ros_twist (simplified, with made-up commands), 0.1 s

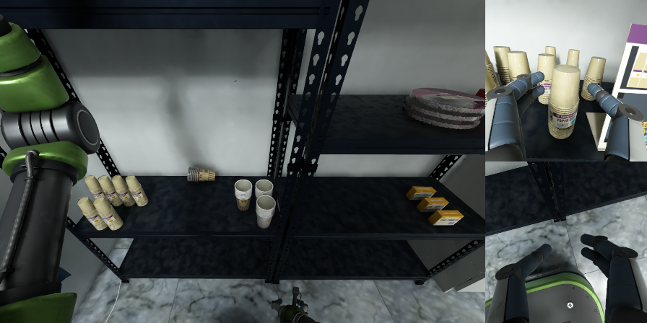R 332 -172 432, 52 -12 -84, -18 -98 3, 44, tips 0 -31 145, 12 30 146, -12 31 146. L 580 249 1445, 100 1 0, 1 -100 0, 66, tips 0 42 145, 12 -41 147, -12 -41 147. Base. Head 0 38. Camera 118 0 1277, 79 0 -62, 0 -100 0

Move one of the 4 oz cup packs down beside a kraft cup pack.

right_twist: {linear: {x: 0.000, y: 0.000, z: 0.000}, angular: {x: 0.00, y: 0.00, z: 0.00}}
right_gripper: {position: 0.044}
right_thumb: {thumb_x: 0.000, thumb_y: 0.000, thumb_z: 0.000}
right_index: {index_x: 0.000, index_y: 0.000, index_z: 0.000}
right_middle: {middle_x: 0.000, middle_y: 0.000, middle_z: 0.000}
left_twist: {linear: {x: 0.047, y: 0.003, z: -0.004}, angular: {x: 0.00, y: 0.00, z: 0.00}}
left_gripper: {position: 0.058}
left_thumb: {thumb_x: 0.000, thumb_y: -0.025, thumb_z: 0.000}
left_index: {index_x: 0.000, index_y: 0.027, index_z: 0.000}
left_middle: {middle_x: 0.000, middle_y: 0.027, middle_z: 0.000}
cmd_vel: {linear: {x: 0.000, y: 0.000}, angular: {z: 0.00}}
head: {pan: 0.00, tilt: 0.00}
